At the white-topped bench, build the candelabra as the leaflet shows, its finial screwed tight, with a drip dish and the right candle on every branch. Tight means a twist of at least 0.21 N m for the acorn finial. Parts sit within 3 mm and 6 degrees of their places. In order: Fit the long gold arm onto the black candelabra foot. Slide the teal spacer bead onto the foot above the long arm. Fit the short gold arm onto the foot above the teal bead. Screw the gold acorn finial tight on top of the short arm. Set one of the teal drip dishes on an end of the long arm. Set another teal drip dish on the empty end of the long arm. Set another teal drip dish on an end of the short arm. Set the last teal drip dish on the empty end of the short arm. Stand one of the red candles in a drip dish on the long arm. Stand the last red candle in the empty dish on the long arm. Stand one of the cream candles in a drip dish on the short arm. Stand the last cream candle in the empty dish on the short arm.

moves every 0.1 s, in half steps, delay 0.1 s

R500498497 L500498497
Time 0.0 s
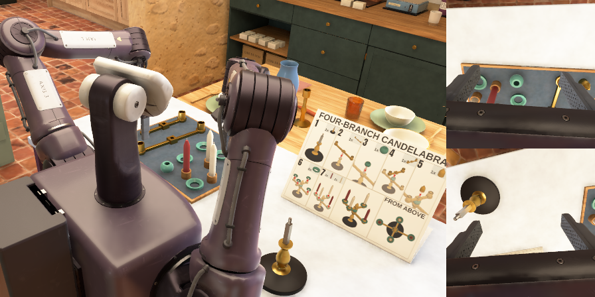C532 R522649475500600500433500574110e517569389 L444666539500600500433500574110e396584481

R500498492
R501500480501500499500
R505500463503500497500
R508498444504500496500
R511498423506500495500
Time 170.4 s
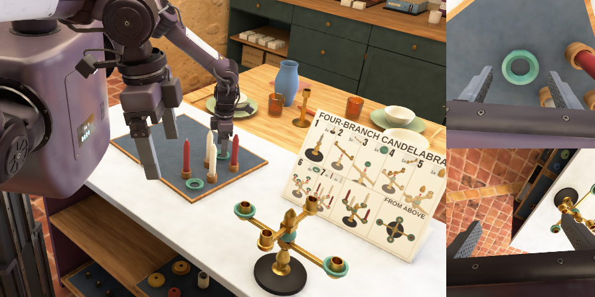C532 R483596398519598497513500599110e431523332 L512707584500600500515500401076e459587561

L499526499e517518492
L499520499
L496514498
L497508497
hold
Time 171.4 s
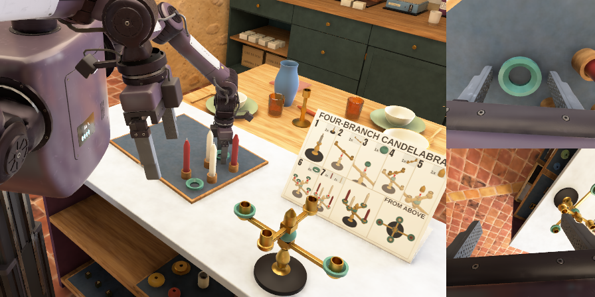C532 R483596398519598497513500599110e431523332 L512714583500600500515500401066e463591560

L499498499500500500460
L499498499500500500490
L497496497501500499490
L497486497501500499490
L497472500500500500500
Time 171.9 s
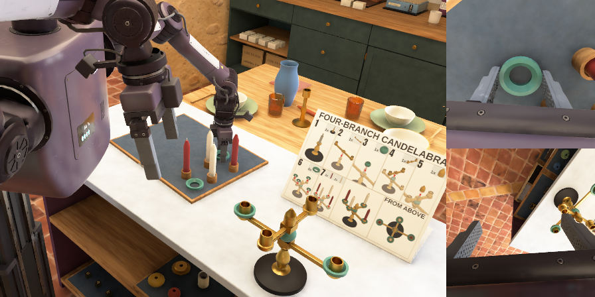C532 R483596398519598497513500599110e431523332 L512712583500600500515500401056e462590560

L496450501
L493428498
L493408493
L495396486500502500500
L501396472
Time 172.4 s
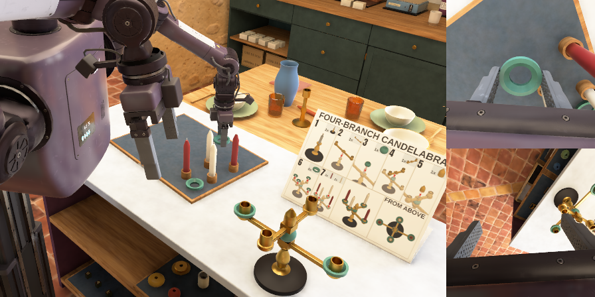C532 R483596398519598497513500599110e431523332 L511692582501600500515500401056e449584564

L506402456
L513416437500502503500
L519430420
L526450406
L528470399500502500500
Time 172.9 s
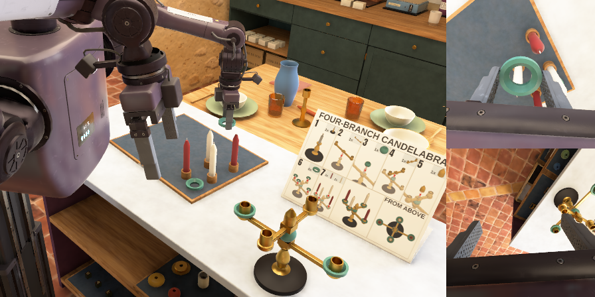C532 R483596398519598497513500599110e431523332 L516671564500600500514500401056e445583564

L529484395
L529492395499502501500
L528494397
L526492395500502500500
Re501498504 L525490394e563494480
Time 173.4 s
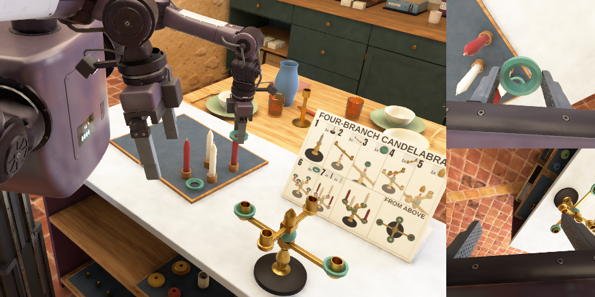C532 R483596398519598497513500599110e431523332 L523668538500600500512500401056e455583563

L522488393499502499500e566492478
L521484395e568494474
Re504498502 L519484393500502500500e574486465
Re503502503 L519482393e577472457
L518478395500502500500e575460448
